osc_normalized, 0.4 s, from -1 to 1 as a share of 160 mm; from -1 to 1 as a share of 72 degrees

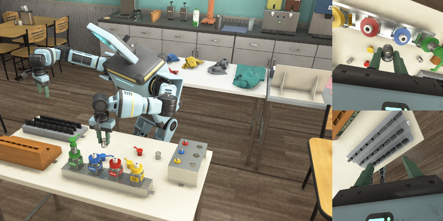R 531 -302 252, 0 0 -100, 1 -100 0, 75. L 560 317 224, 0 0 -100, 46 -89 0, 29. Base. Camera 1230 1304 1049, -65 -58 -49, -68 74 3

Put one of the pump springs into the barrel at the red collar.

[0.000, 0.000, 0.000, 0.000, 0.000, 0.000, -0.36, -0.002, 0.395, -0.077, 0.000, 0.000, 0.000, 0.53, 0.000, 0.000, 0.000]
